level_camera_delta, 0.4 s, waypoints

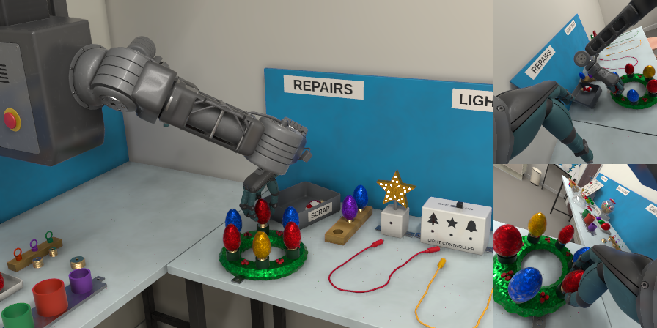R 0 707 1464, 0 100 0, -88 0 -47, 37, tips 15 21 124, 24 72 125, 6 72 125, -10 40 63. L -190 483 1609, 2 100 -2, -99 2 -10, 96, tips 15 12 123, 21 -106 124, 4 -106 125, -13 -107 122. Camera 1610, -2 36 93, 100 6 0

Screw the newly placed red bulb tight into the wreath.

R500500500501577500485t502520495i498488498m499489497r500500496 L500500500
